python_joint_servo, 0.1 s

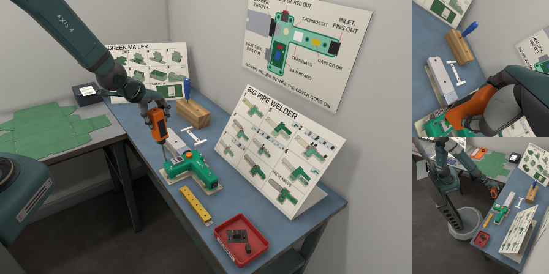R joints 37 15 135 -11 -16, 430 -272 1033, -3 -18 -98, 91 -41 5, 35, tips 19 19 124, 20 71 125, 3 68 125. Torso joints 720. Base. Camera -263 -524 1520, 79 11 -61, 14 -99 1
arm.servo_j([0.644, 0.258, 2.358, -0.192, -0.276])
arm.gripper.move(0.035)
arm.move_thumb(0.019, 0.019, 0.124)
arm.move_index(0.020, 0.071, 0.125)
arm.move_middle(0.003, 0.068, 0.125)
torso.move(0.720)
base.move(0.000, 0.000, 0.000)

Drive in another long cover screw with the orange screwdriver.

arm.servo_j([0.656, 0.256, 2.349, -0.182, -0.250])
arm.gripper.move(0.021)
arm.move_thumb(0.024, 0.055, 0.112)
arm.move_index(0.020, 0.051, 0.119)
arm.move_middle(0.003, 0.053, 0.119)
